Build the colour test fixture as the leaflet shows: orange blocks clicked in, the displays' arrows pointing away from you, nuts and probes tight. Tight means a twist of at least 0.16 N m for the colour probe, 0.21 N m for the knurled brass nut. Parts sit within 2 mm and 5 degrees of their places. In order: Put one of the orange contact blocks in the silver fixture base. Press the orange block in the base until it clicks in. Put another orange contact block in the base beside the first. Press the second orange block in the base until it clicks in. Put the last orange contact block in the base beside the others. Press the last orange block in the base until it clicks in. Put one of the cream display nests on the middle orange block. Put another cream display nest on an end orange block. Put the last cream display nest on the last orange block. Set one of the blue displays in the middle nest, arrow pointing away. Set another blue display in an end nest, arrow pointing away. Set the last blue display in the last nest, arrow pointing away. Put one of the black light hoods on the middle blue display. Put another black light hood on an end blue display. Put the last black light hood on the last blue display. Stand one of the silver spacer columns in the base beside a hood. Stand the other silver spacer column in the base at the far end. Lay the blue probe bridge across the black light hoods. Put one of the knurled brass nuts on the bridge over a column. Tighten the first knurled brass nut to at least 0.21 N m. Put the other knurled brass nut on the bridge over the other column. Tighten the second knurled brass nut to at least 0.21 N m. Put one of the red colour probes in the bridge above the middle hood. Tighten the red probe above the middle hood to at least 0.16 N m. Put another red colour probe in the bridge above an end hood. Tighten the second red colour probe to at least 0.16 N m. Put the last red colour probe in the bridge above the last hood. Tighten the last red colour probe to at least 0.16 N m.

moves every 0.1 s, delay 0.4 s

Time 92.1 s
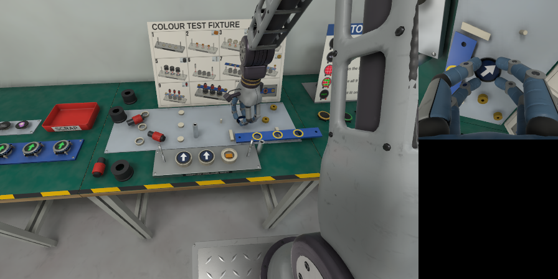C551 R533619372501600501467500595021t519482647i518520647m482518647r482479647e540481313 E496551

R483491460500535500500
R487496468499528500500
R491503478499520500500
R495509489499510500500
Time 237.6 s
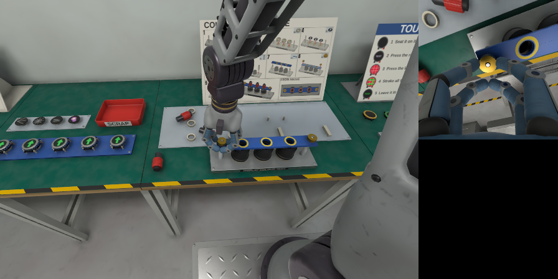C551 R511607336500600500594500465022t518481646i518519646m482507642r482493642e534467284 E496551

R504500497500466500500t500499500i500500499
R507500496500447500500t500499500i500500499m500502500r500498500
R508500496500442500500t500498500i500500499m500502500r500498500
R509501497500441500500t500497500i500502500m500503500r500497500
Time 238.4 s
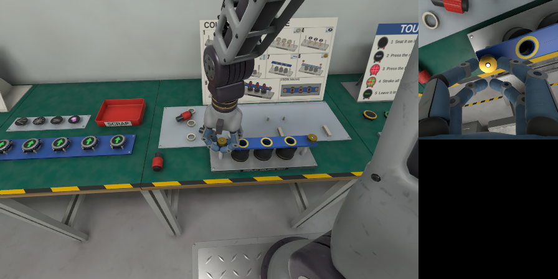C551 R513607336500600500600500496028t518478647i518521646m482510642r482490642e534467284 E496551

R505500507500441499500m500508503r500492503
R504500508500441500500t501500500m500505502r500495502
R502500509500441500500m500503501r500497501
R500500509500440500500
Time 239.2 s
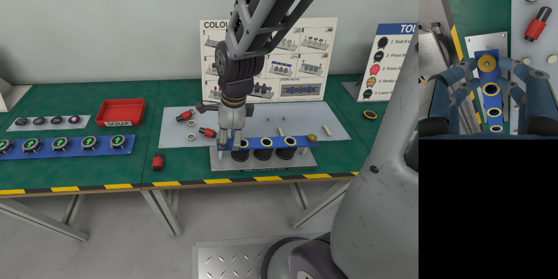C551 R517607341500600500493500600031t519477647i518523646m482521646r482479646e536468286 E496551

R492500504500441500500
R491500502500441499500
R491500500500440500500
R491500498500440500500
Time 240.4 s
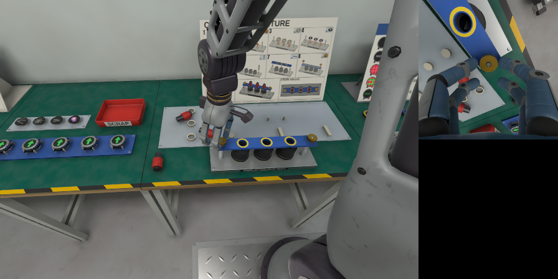C551 R509607342500600500473500404030t519478647i518523646m482522646r482478646e532469288 E496551

R500500500t500507497i500489496m500491497r500509497
Rt500509497i500487496m500489496r500511496
R500500502500513500500
R500500506500536500500t500509497i500486496m500494498r500506498
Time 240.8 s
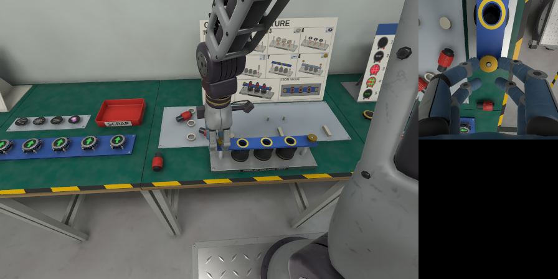C551 R509607340500600500515500401025t519480647i518521647m482518646r482481646e532469287 E496551

R501500508500553500500t500510497
R503499508500558500500
R505500507500559500500t500509497m500499500r500501500
R506500507500559500500
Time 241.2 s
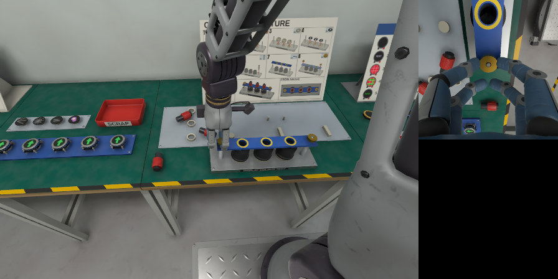C551 R509607340500600500499500400023t519481646i518520646m482508643r482491642e532469287 E496551

R507500505500559500500
R508500503500558500500
R509500502500558500500
R509500500500559500500
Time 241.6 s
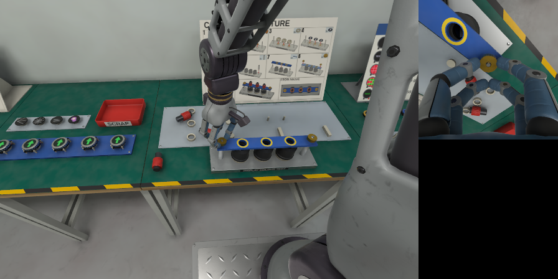C551 R510607344500600500423500436023t519482646i518520646m482507642r482492642e532469289 E496551

R508500498500559500500
R507500496500559500500
R506500494501559500500
R505500493501558500500
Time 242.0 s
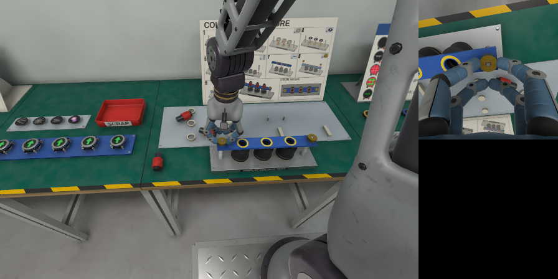C551 R514607344500600500404500529023t519481646i518520646m482507643r482492642e534469290 E496551

R503500493500558501500
R501500492500559501500
R499500492500559500500
R498500492500559500500
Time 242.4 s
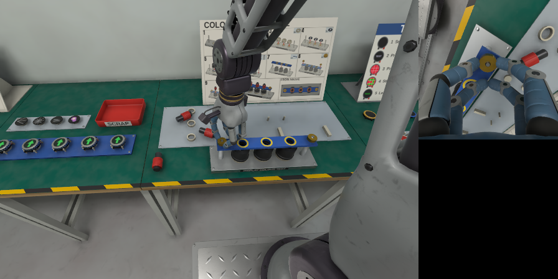C551 R517607342500600500462500592023t519481647i518519646m482507643r482492642e535468288 E496551

R496500493500559500500
R494500494500558500500
R493500495500558500500i500489496
R492500497500559500500
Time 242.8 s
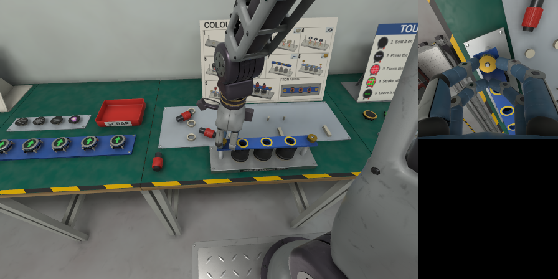C551 R517607338500600500547500588023t519480647i518518646m482507643r482492642e536467285 E496551

R491500499500559500500
R491500501500559501500
R491500503500559501500
R492500505500559500500
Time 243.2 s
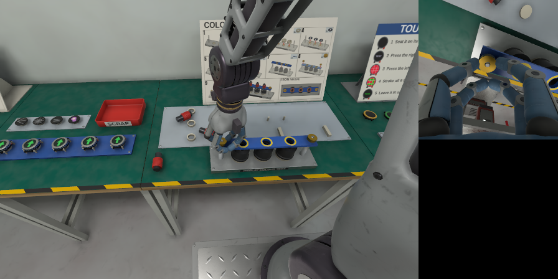C551 R514607336500600500598500519023t519480647i518518646m482507643r482492642e535467284 E496551

R494500504500547500500t500505498i500494498
R497500503500527500500t500499500i500499500m500499500r500501500
R500500500500499500500i500499500m500501500r500499500
R504500497500467500500t500499500i500500499
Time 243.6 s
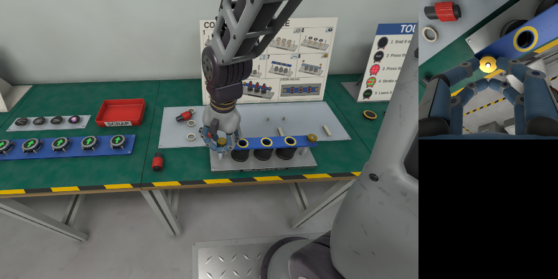C551 R511607337500600500584500445023t518481647i518519646m482507643r482492642e534468285 E496551

R507500495500447500500t500499500i500500499m500502500r500498500
R508500496500441500500t500498500i500501500m500502500r500498500
R509500498500441500500t500496500i500503500m500504500r500496500
R509500500500441500500
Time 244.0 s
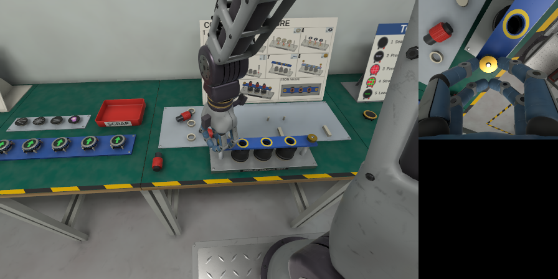C551 R510607337500600500570500428025t518480647i518521647m482507643r482492643e533468286 E496551

R509500502500440500500t500499500i500501500m500506501r500494501
R508500504501440500500t500501500m500509503r500492503
R507500506501441500500m500509503r500491503
R505500507500441499500m500507503r500493503
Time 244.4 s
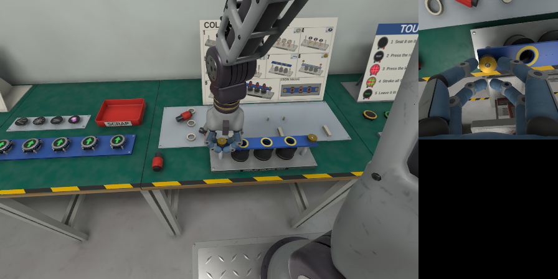C551 R513607336500600500600500507030t518477647i518523646m482510643r482489642e534467284 E496551

R504501508500441499500m500505502
R502500509500441500500m500503501r500497501
R500500509500441500500
R498500509500440500500
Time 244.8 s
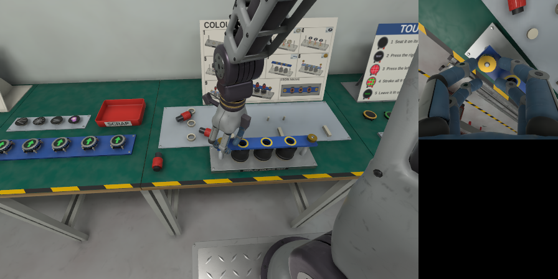C551 R517607338499600500556500583031t518477647i518523646m482519645r482481645e536467285 E496551

R496500508500440500500
R494500507501441500500
R492500505501441500500
R492500504500441500500
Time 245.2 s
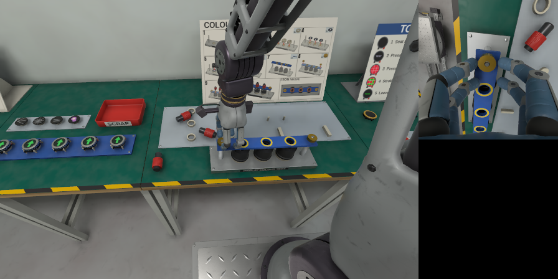C551 R517607342500600500471500596030t518477647i518523646m482523647r482477646e536468287 E496551

R492500502500441500500
R491500500500441500500
R491500498500440500500
R492500496501440500500
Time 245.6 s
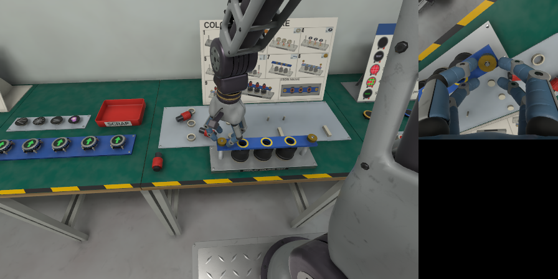C551 R515607344500600500407500537030t518477647i518523646m482523647r482477646e534469289 E496551

R493500494501441500500
R494500493500441499500
R496500492500441499500t500504500i500497500m500496500r500503500
R499500491500441500500t500505500i500496500m500495500r500505500
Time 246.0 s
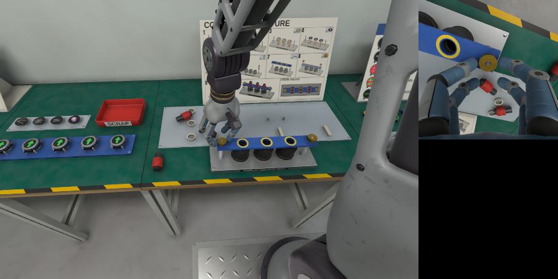C551 R510607344499600500419500441030t518477647i518523646m482523647r482477646e532469290 E496551

R500500493500454500500t500505500i500496500m500495500
R500500497500478500500t500501499i500498499m500498499r500501499
Rt500504498i500494498m500494498r500505498
R500500500t500508497i500489496m500490496r500509497
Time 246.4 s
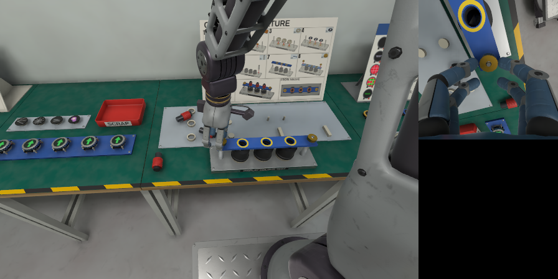C551 R509607341500600500484500401028t518479647i518522646m482521647r482478646e532469288 E496551

Rt500505498i500493498m500495498r500504499
R500499502500513500500t500504499i500494499m500499500
R500499506500536500500
R501500508500553500500
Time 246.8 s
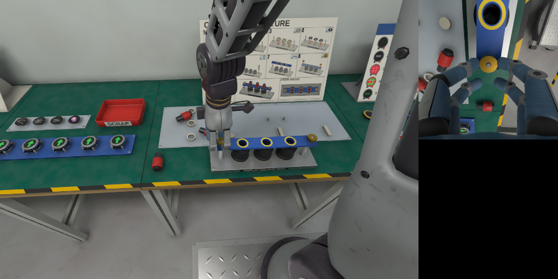C551 R509607340500600500515500401024t518481646i518521646m482516646r482483645e532469287 E496551

R503500508500558500500i500493498
R505500507500559501500t500505498i500492497m500499499r500501499
R506500506500559501500t500506498i500490497m500497499r500503499
R507500505500559500500t500508498i500489497m500496499r500504499
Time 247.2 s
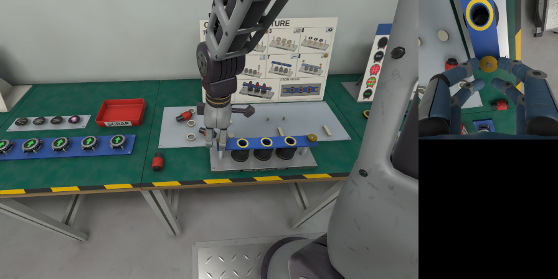C551 R509607342500600500468500405024t518481646i518521647m482513645r482486644e532469288 E496551

R508500504500558500500t500509497i500488496m500496498r500504499
R509500502500558500500i500487496m500496498r500504499
R509500500500559500500
R508500498500559500500t500509497
